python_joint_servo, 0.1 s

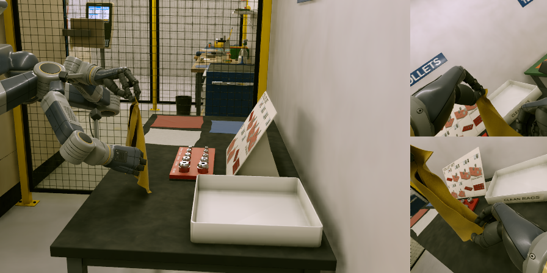R joints -54 98 115 107 -31 -93 -46, 481 20 131, -13 87 -48, 99 11 -8, 24, tips 15 27 124, 21 67 125, 4 66 126, -12 67 122, -28 68 109. L joints 34 77 -60 128 23 -80 56, 489 41 317, 67 -24 -71, -67 23 -71, 0, tips 13 -46 122, 22 -43 123, 6 -54 126, -10 -43 56, -22 -42 51. Torso joints 537. Base. Camera 771 -1197 554, -5 96 -27, 100 6 2
right.servo_j([-0.947, 1.716, 2.009, 1.868, -0.546, -1.631, -0.800])
right.gripper.move(0.024)
right.move_thumb(0.015, 0.027, 0.124)
right.move_index(0.021, 0.067, 0.125)
right.move_middle(0.004, 0.066, 0.126)
right.move_ring(-0.012, 0.067, 0.122)
right.move_little(-0.028, 0.068, 0.109)
left.servo_j([0.589, 1.339, -1.053, 2.237, 0.405, -1.402, 0.982])
left.gripper.move(0.000)
left.move_thumb(0.013, -0.046, 0.122)
left.move_index(0.022, -0.043, 0.123)
left.move_middle(0.006, -0.054, 0.126)
left.move_ring(-0.010, -0.043, 0.056)
left.move_little(-0.022, -0.042, 0.051)
torso.move(0.537)
base.move(0.000, 0.000, 0.000)

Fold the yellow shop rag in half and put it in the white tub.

right.gripper.move(0.018)
right.move_thumb(0.015, 0.030, 0.124)
right.move_index(0.021, 0.063, 0.125)
right.move_middle(0.004, 0.061, 0.125)
right.move_ring(-0.012, 0.062, 0.122)
right.move_little(-0.028, 0.062, 0.109)
left.move_thumb(0.020, -0.077, 0.104)
left.move_index(0.018, -0.030, 0.116)
left.move_middle(0.004, -0.033, 0.113)
left.move_ring(-0.010, -0.043, 0.055)
left.move_little(-0.021, -0.042, 0.051)
